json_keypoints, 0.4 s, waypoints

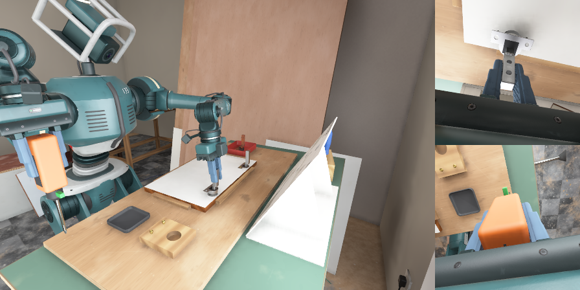R 313 -290 254, 13 0 -99, 0 -100 0, 42. L 462 96 98, 16 -2 -99, 2 100 -1, 17. Base. Camera 805 -474 430, -48 82 -32, 86 51 -1
{"right": {"points": [297.4, -289.7, 373.4, 312.7, -258.7, 254.4, 312.4, -320.6, 254.3]}, "left": {"points": [443.2, 97.8, 216.8, 462.2, 114.2, 98.0, 461.6, 77.7, 98.5]}, "base": [0.0, 0.0, 0.000]}

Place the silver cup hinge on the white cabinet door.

{"right": {"points": [297.1, -289.5, 374.5, 312.4, -263.3, 255.5, 312.2, -315.6, 255.5]}, "left": {"points": [450.6, 98.2, 196.9, 464.3, 106.4, 77.5, 464.0, 85.8, 77.8]}, "base": [0.0, -0.1, 0.000]}
